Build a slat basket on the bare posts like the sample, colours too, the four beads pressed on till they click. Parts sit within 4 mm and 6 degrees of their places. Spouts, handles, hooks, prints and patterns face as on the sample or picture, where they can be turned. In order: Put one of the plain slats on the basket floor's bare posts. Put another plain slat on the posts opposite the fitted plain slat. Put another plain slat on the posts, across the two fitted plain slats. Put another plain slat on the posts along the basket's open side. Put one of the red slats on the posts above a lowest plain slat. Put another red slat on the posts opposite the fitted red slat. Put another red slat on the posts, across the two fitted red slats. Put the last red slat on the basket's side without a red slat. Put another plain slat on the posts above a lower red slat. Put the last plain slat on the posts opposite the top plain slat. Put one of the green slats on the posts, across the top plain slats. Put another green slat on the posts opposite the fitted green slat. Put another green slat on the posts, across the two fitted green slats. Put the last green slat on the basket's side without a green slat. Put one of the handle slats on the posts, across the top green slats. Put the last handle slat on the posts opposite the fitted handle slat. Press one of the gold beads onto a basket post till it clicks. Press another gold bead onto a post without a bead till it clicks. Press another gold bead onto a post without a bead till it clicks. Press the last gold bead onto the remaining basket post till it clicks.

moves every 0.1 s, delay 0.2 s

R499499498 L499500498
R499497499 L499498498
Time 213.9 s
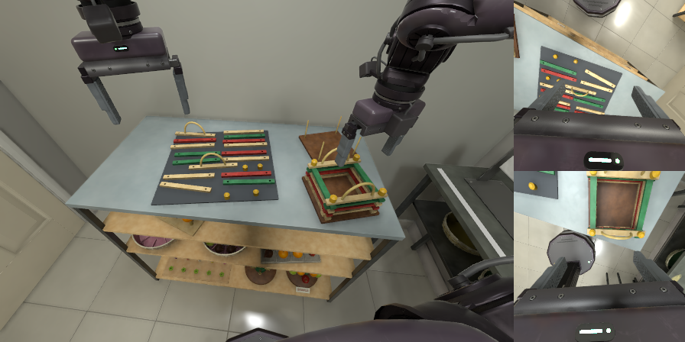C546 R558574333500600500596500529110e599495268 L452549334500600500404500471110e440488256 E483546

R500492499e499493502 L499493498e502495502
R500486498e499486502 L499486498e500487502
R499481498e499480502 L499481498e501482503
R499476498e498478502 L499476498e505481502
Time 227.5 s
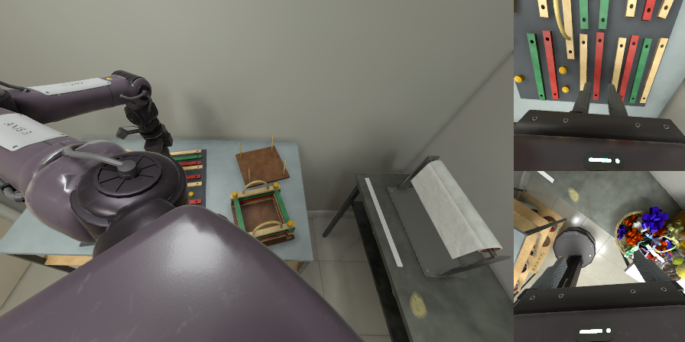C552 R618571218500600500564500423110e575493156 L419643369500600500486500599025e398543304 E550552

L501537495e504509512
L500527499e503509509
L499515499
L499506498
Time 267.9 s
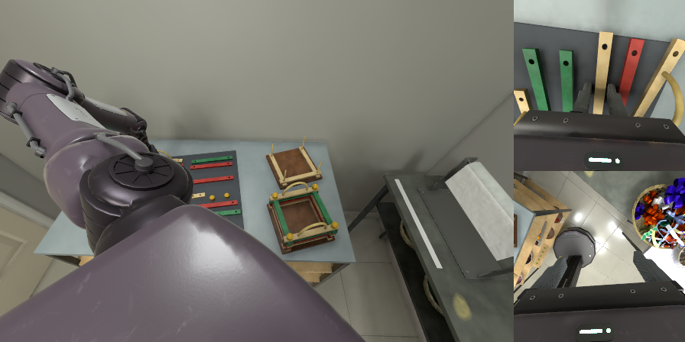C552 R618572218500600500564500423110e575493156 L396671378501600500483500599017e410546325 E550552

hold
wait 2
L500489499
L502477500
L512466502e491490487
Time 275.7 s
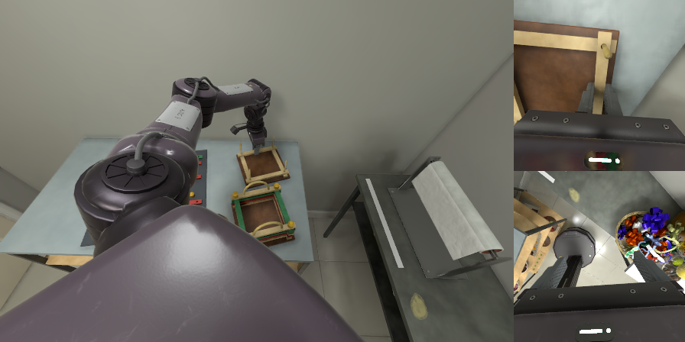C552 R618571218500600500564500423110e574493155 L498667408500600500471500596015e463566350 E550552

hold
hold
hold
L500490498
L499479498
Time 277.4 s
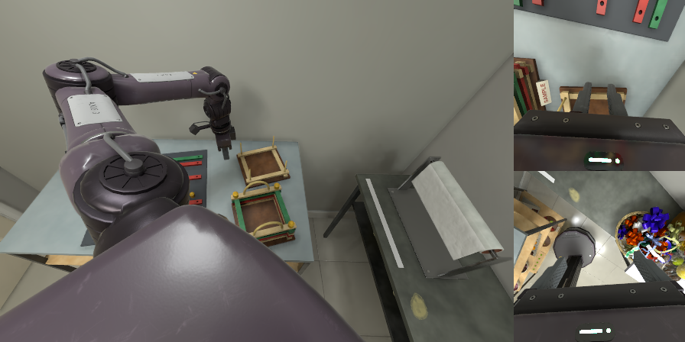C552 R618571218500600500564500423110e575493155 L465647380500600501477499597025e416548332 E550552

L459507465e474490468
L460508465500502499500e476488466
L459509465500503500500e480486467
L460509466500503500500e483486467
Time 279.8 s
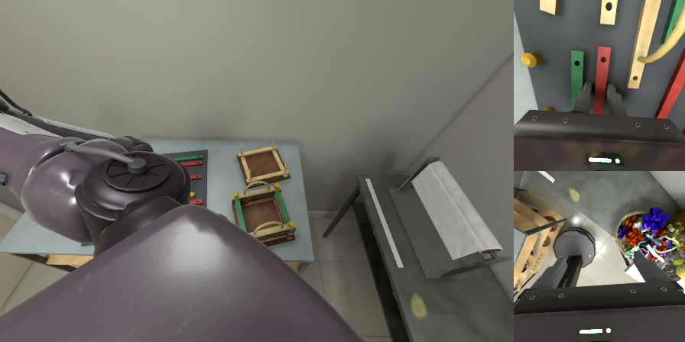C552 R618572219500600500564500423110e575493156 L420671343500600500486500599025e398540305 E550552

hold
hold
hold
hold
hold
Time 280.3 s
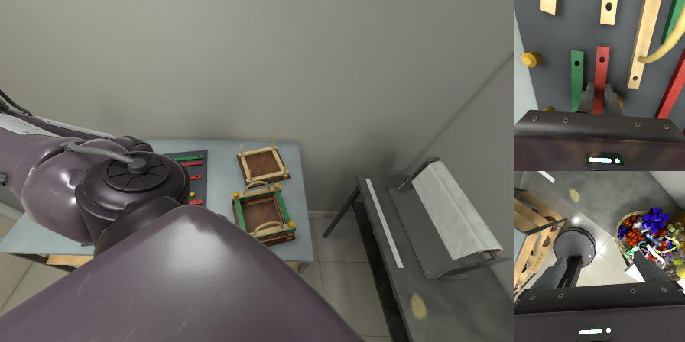C552 R618572219500600500564500423110e575493156 L420671343500600500486500599015e399540305 E550552

L500490499e497498491
L500478500
L502464500501502500500
L506453502500506500500
L517454508500512500500
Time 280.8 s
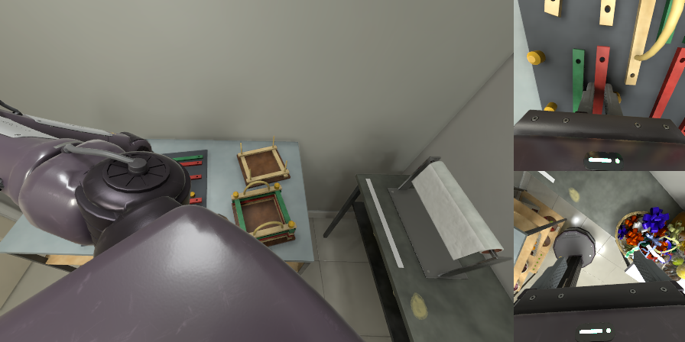C552 R618571219500600500564500423110e575493156 L420664343500600500487500599015e397535298 E550552

L529461515500517500500e502492502
L539472522500518500500e504502517
L544482526499519500500e508510532
L546491527499519500500
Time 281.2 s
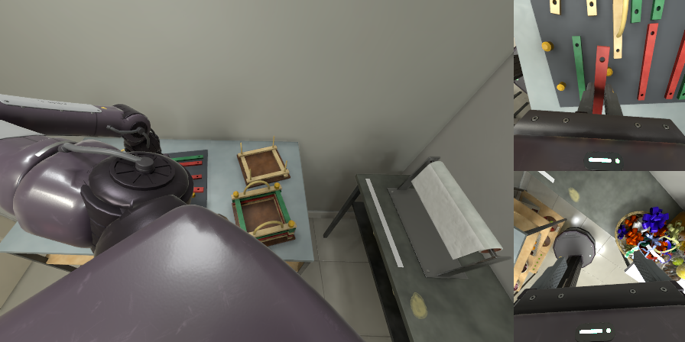C552 R618572219500600500564500423110e575493157 L429645349500600501507499600015e398531300 E550552

L547496527500518500500
L547499526501518500500
L547499526501519500500
L547499526500519499500
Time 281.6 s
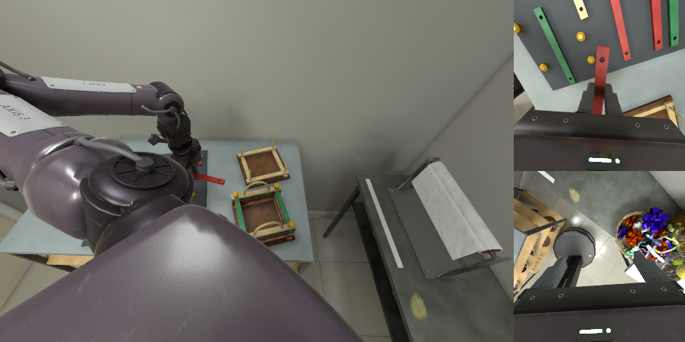C552 R618572219500600500564500423110e575493156 L450642360500600500535500594015e405538317 E550552

L547499526500518499500
L547499526501518500500
L547499526501518500500
L547499526501518500500
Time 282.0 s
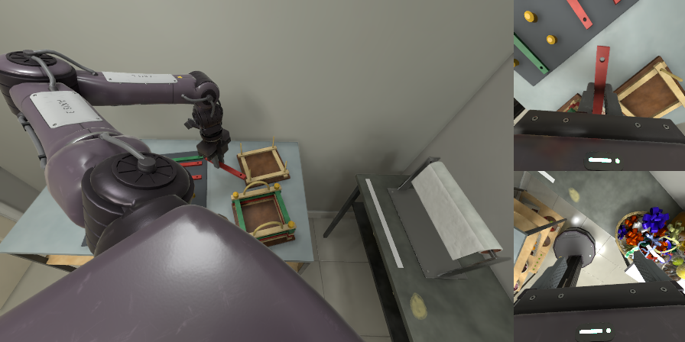C552 R618572218500600500564500423110e575493156 L471642373501600500560500580015e418547333 E550552

L546499526501519500500
L546499526500519500500
L547499526500518500500e551513521
L547500526501518500500e557503520
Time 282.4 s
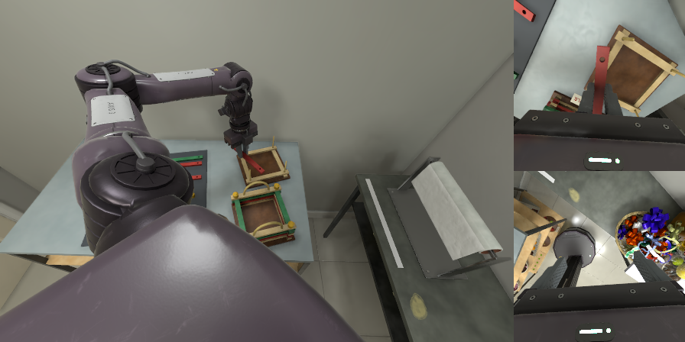C552 R618572218500600500564500423110e575493155 L492642385501600500581500559015e436557345 E550552

L546500526501518500500e560496516
L543501524501514500500e558492509
L537501521501509500500e556491504
L523504513501505499500e538495501
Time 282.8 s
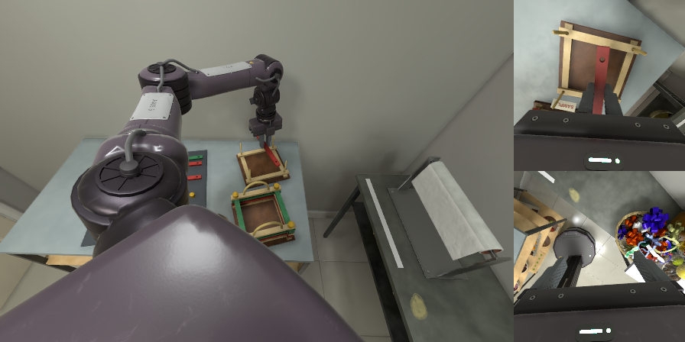C552 R618572218500600500564500423110e574493155 L512643397500600499594500535015e461556351 E550552

L509506505e519500500
L500505501
hold
hold
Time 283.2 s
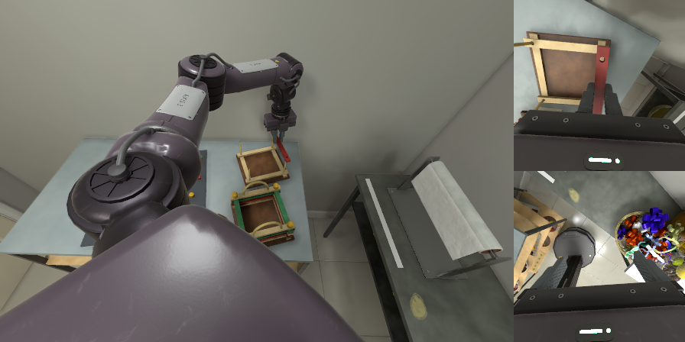C552 R617572218500600500564500423110e574494155 L521645402501600500596500529015e470555352 E550552

hold
L500503498500500501500
L499506498
L499506498e506500499
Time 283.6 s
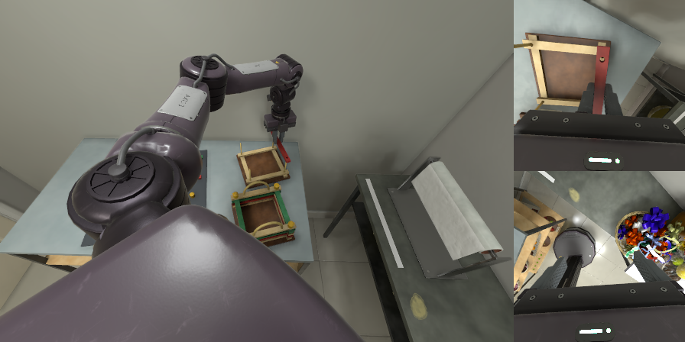C552 R618572218500600500564500423110e574493155 L521646403501600500596499529015e472555352 E550552

L499508499e507500499
L499517499e511505499
L499528499e514514497
L500532499
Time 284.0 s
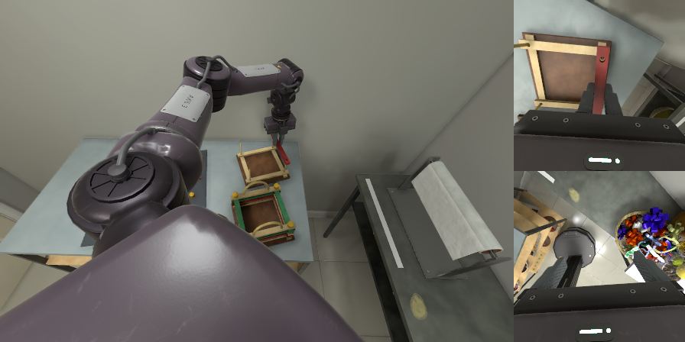C552 R618572218500600500564500423110e574493155 L521650402500600500596500529015e474556351 E550552

L499531499
L499520499
L499508498501501500510
hold
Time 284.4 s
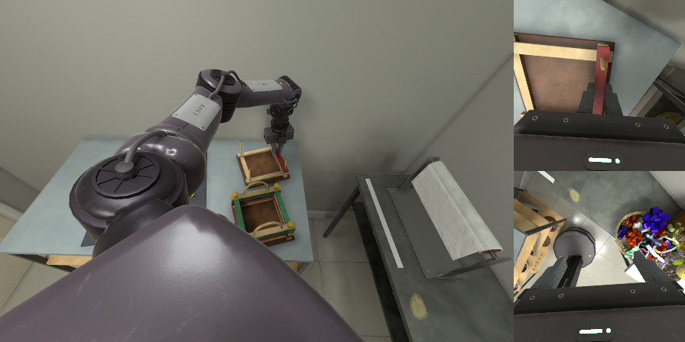C552 R618572218500600500564500423110e574493155 L521664402500600499596501529015e478563350 E550552

hold
hold
hold
hold
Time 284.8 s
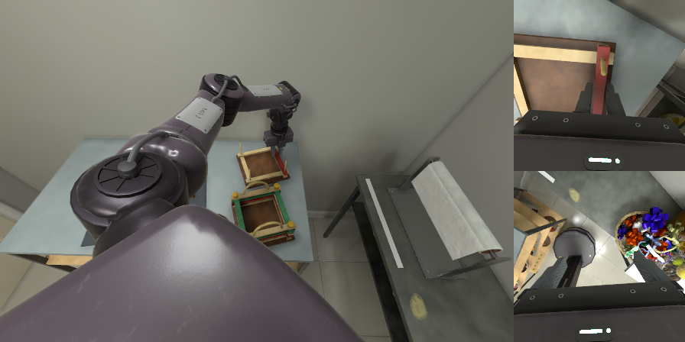C552 R618572218500600500564500423110e574494155 L521665403500600500596500528025e478563350 E550552

hold
hold
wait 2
L498499499
hold
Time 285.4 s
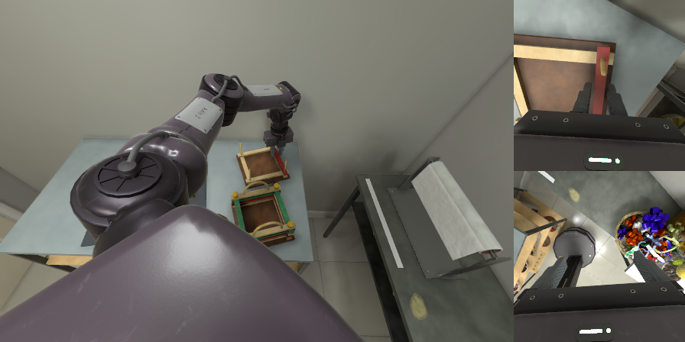C552 R618572218500600500564500423110e574493155 L521665402500600500596500528025e478563350 E550552

hold
hold
L499490498
L498480497500498500500
L492473495500492500500
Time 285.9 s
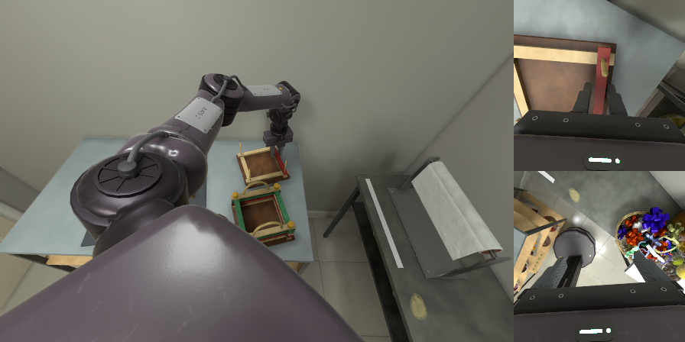C552 R618572218500600500564500423110e574493155 L520665402500600500596500528025e477563350 E550552

L484472491500486500500
L477478487500483500500
L473487485499482500500
L472493485499481500500
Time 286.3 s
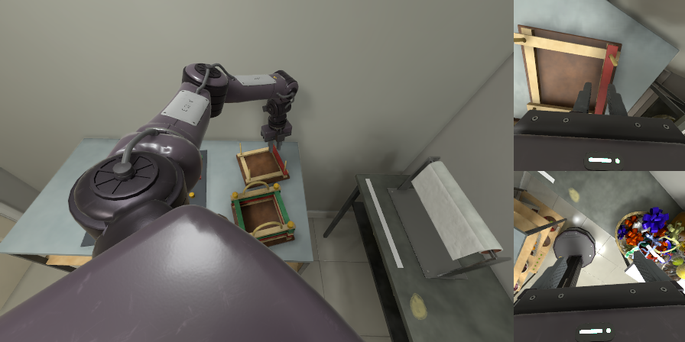C552 R618572218500600500564500423110e574494155 L516654400500600501591500542025e464557352 E550552

L471497485500481500500
L471499484500482500500
L472499484500482500500
L472500484500481500500
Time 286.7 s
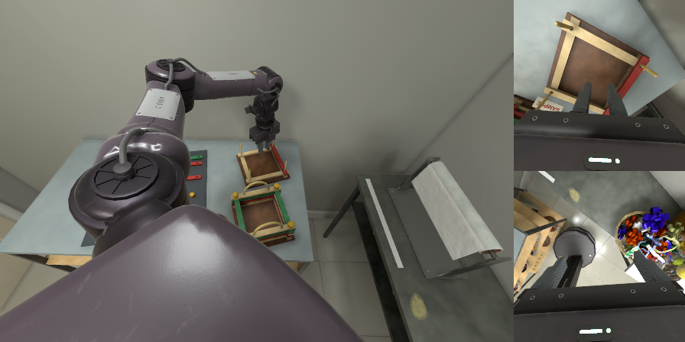C552 R618572218500600500564500423110e575493155 L503651394500600500575500567025e448556349 E550552

L471501484499481500500
L471502485499482500500
L472503485500482500500
L473503485500482500500
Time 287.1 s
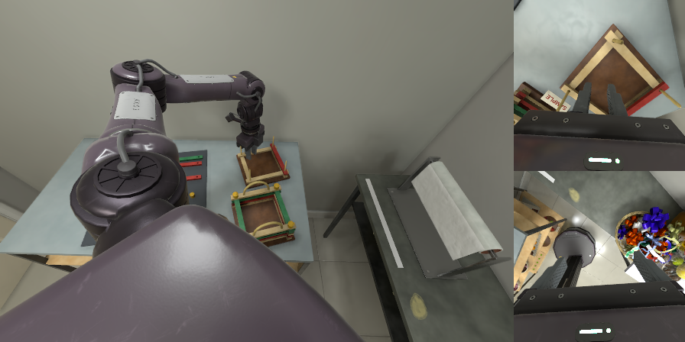C552 R618572218500600500564500423110e575493155 L491652387500600500552501585025e435555345 E550552

L472503484500482500500
L472503484500482500500
L471504485500481500500
L472504485500481500500
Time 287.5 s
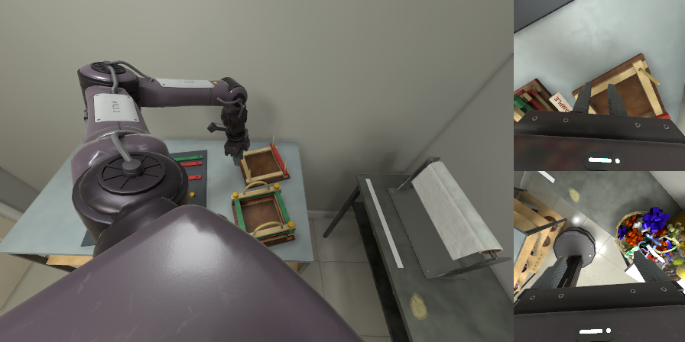C552 R618572218500600500564500423110e575493155 L478653381500600500526500596025e425552339 E550552

L472504485500482500500
L473505485500484500500
L475505486500486500500e485496487
L481505489500491500500e488499491
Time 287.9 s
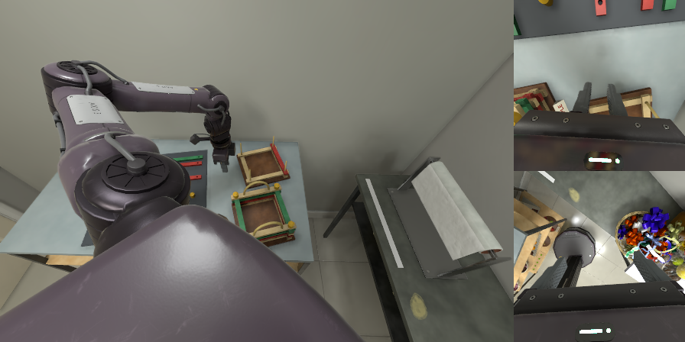C552 R618572218500600500564500423110e575493156 L466656375500600500498500600025e416549332 E550552

L487505492500496500500
L494503496500498500500
hold
hold
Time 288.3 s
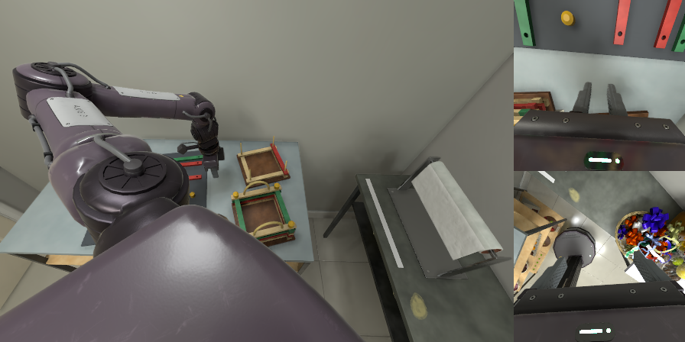C552 R618572219500600500564500423110e575493156 L459658371500600500486500599025e413548329 E550552

hold
hold
B494505500
B483515500
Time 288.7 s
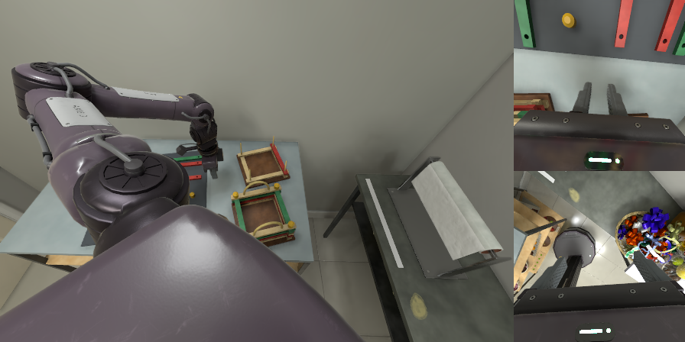C552 R618572218500600500564500423110e575493156 L459658371500600500486500599025e413548329 E550552

B472525500
B464532500
B459536500
B458537500
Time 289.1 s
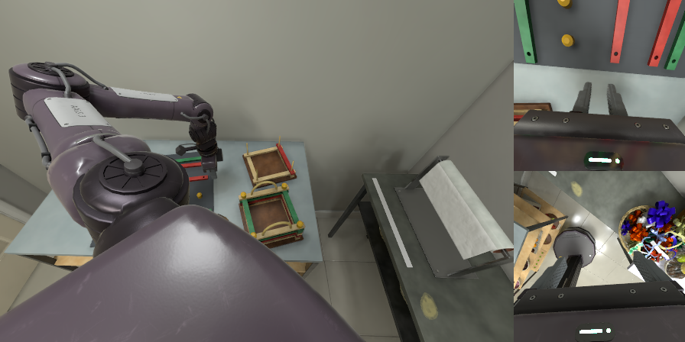C552 R617572218499600500564500423110e572494155 L457658371499600500486500599025e410548328 E550552

B461534501
B468528501
B478520500
B489510499
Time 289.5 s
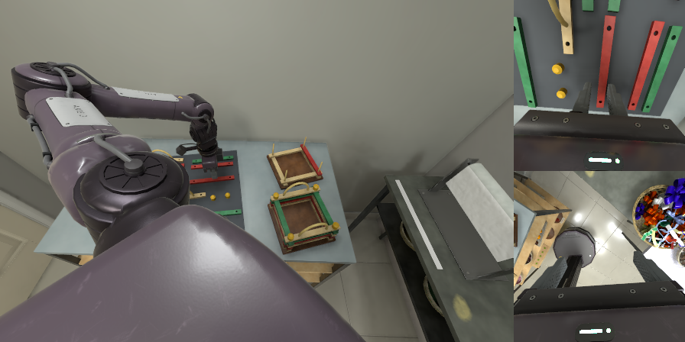C552 R619571219500600500564500423110e577493156 L460659371500600500486501599025e415548329 E550552

hold
hold
hold
hold
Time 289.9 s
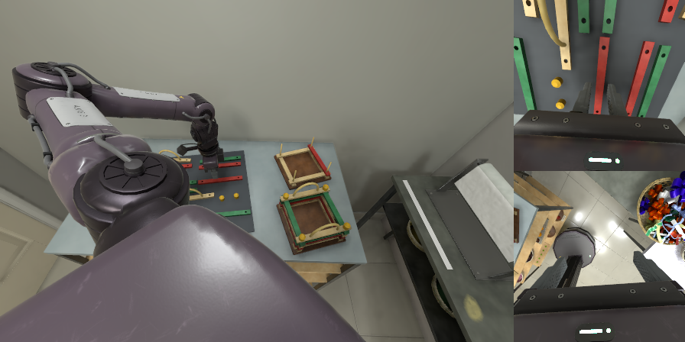C552 R619572218500600500564500423110e576494156 L459658371500600500486500599025e414548329 E550552

hold
hold
hold
hold
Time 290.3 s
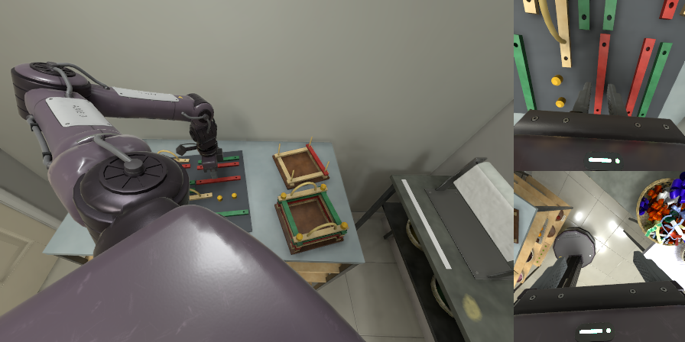C552 R618572218500600500564500423110e575493155 L458658371500600500486500599025e413548329 E550552

hold
L500500499
L499505499
L499509498
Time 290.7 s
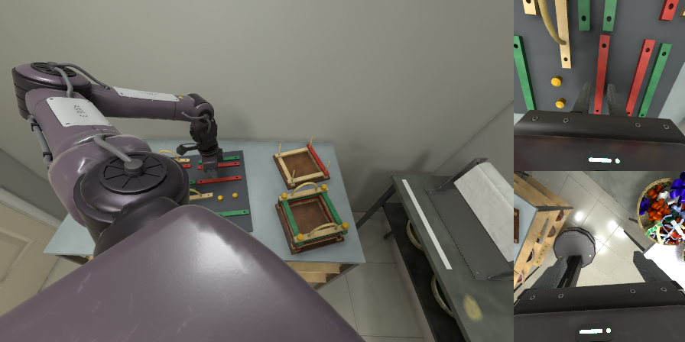C552 R618572218500600500564500423110e575493156 L458659371500600500486500599025e413548329 E550552

L500508499
L500505499
L500502499
hold
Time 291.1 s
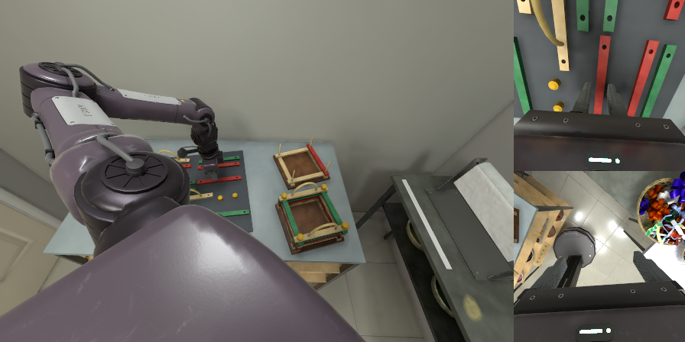C552 R618572218500600500564500423110e575493156 L459662371500600500486500599025e415549330 E550552

hold
hold
L501508500
L502517501
L502518500501500499500
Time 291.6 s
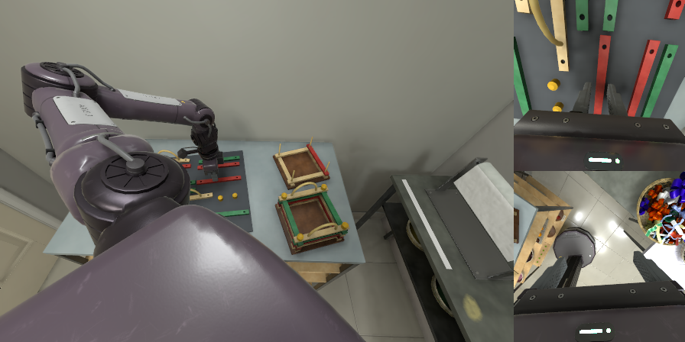C552 R618572218500600500564500423110e575493156 L458663371500600500486500599025e415549331 E550552

L501514499
L499508499
L499501499500500500500
hold
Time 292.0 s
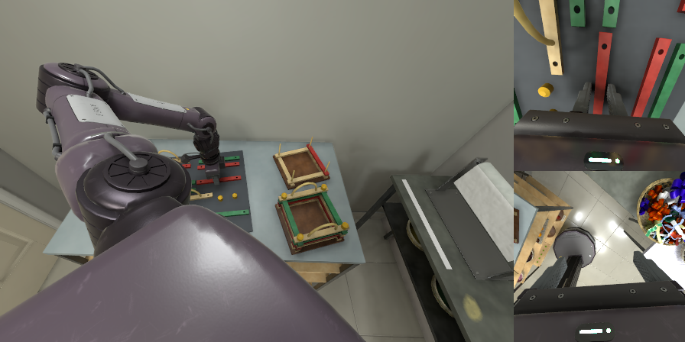C552 R618572218500600500564500423110e575493155 L459670371500600500486500599025e418551333 E550552

L501499499500500500474
L501499499
hold
hold
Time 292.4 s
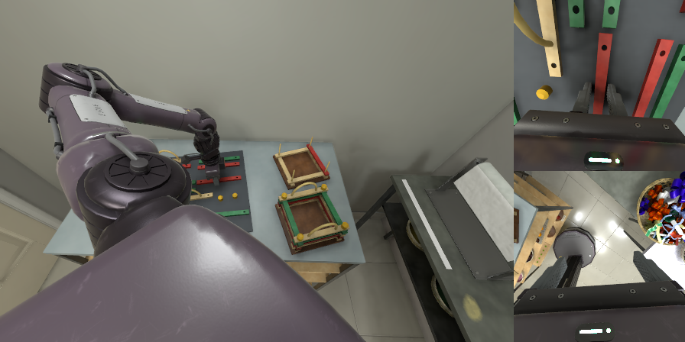C552 R618572218500600500564500423110e575493156 L459671371500600500486500599025e418551334 E550552

hold
hold
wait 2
L500489499
L500478499500502500500
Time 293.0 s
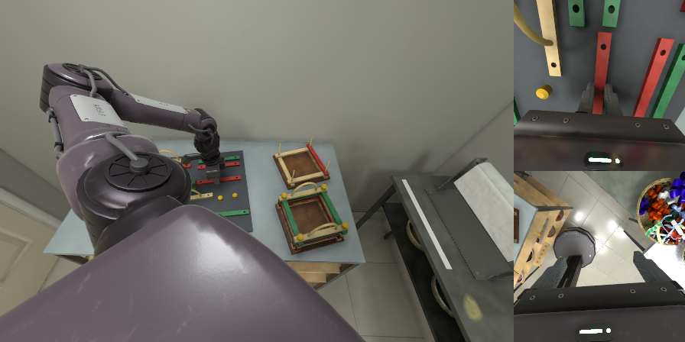C552 R618572218500600500564500423110e575493156 L459671371500600500486500599015e418551334 E550552

L504468499500508500500
L509462500500514500500
L516464503500517500500
L521470504500518500500
